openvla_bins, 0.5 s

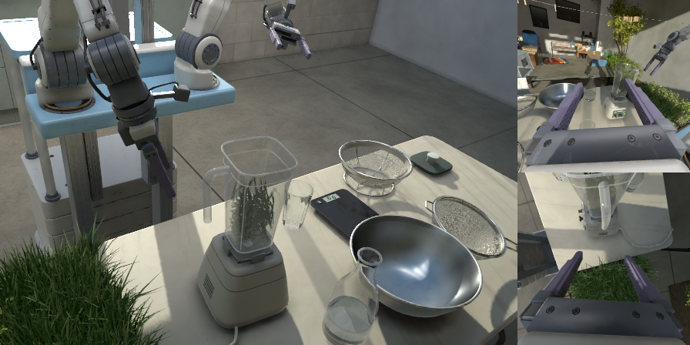R -174 9 835, 21 75 62, 26 57 -78, 80. L 97 -341 1232, 15 62 -77, -92 -19 -34, 80. Camera 890, 11 -82 -56

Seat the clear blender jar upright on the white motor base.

done
